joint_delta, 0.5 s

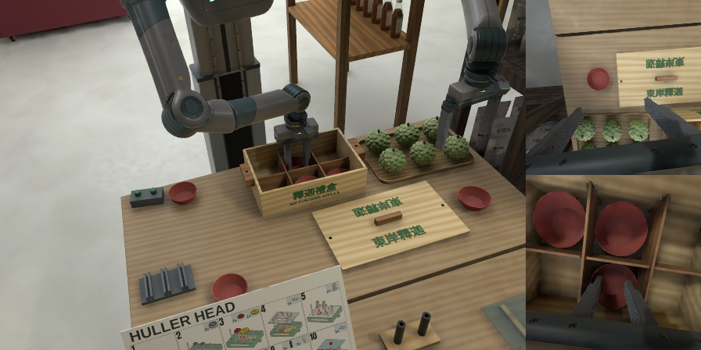R joints 49 4 -108 98 -135 80 -69, 329 89 749, 0 0 -100, -10 -99 0, 46. L joints 71 56 -87 85 80 -76 30, 624 441 948, 0 0 -100, 0 -100 0, 128. Torso joints 868. Base. Camera 1349 -340 1692, -72 22 -66, 35 93 -8

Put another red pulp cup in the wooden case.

R500499500500501501500480 B500500500
